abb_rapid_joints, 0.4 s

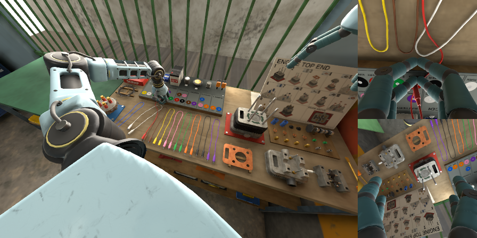R joints 126 -12 -127 22 -38 108 121, 547 -26 1228, 0 0 -100, 0 100 0, 112, tips 19 -66 131, 19 66 131, -19 66 131, -19 -66 131. L joints 98 84 -119 95 -96 63 132, 435 490 858, 11 6 -99, -47 88 0, 0, tips 19 6 131, 19 -6 131, -19 -7 130, -19 6 130. Torso joints 708. Base. Head 43 54. Camera 107 50 1399, 43 40 -81, 68 -74 0
T_ROB_R: MoveAbsJ [125.6,-12.0,-126.7,22.3,-37.5,107.7,121.0], vmax, fine, tool0;
T_ROB_R: g_MoveTo 111.7;
T_ROB_R: Set_thumb [18.6,-65.9,131.2];
T_ROB_R: Set_index [18.6,65.7,131.2];
T_ROB_R: Set_middle [-18.6,65.7,131.2];
T_ROB_R: Set_ring [-18.6,-65.7,131.2];
T_ROB_L: MoveAbsJ [97.9,83.8,-119.3,95.5,-96.5,62.8,132.1], vmax, fine, tool0;
T_ROB_L: g_MoveTo 0.0;
T_ROB_L: Set_thumb [18.6,6.4,130.5];
T_ROB_L: Set_index [18.6,-6.4,130.9];
T_ROB_L: Set_middle [-18.6,-6.9,130.4];
T_ROB_L: Set_ring [-18.6,6.3,129.9];
Set_torso [707.8];
Set_base [0.0,0.0,0.0];
Set_head [42.6,53.7];

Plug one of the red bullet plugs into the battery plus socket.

T_ROB_R: MoveAbsJ [125.4,-12.4,-126.8,21.5,-37.6,108.1,120.7], vmax, fine, tool0;
T_ROB_L: MoveAbsJ [98.0,86.4,-118.6,94.6,-96.1,63.7,128.7], vmax, fine, tool0;
T_ROB_L: Set_thumb [18.6,-10.4,121.4];
T_ROB_L: Set_index [18.6,18.3,115.7];
T_ROB_L: Set_middle [-18.6,16.7,116.4];
T_ROB_L: Set_ring [-18.6,-15.9,116.7];
